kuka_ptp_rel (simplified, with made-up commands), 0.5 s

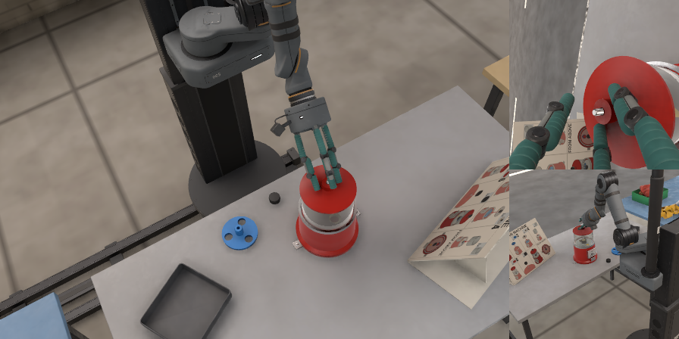R joints -62 72 26 135 10 -38 -140, 623 52 262, 77 -14 -62, -46 -80 -39, 50. Torso joints 813. Base. Camera 1151 -306 1305, -52 18 -83, 47 87 -11

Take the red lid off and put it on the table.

PTP_REL {A1 0.00, A2 0.01, A3 0.02, A4 0.00, A5 0.00, A6 -0.08, A7 0.05}
GRIP(21.5)
